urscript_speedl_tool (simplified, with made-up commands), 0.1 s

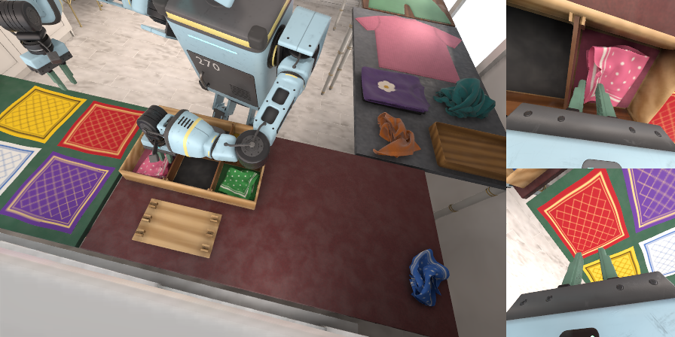R -583 569 642, 1 100 -1, -45 -1 -89, 29. L -262 741 466, -6 100 0, -98 -6 20, 20. Base. Camera 793, 7 86 51, 100 -9 0

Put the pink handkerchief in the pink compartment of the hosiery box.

right: speedl(in_tool([0.000, 0.000, 0.000, 0.00, 0.00, 0.00]), a=5)
right: rq_move(189)
left: speedl(in_tool([0.001, -0.011, -0.057, 0.14, -0.01, 0.00]), a=5)
left: rq_move(209)
set_base([0.000, 0.000, 0.00])
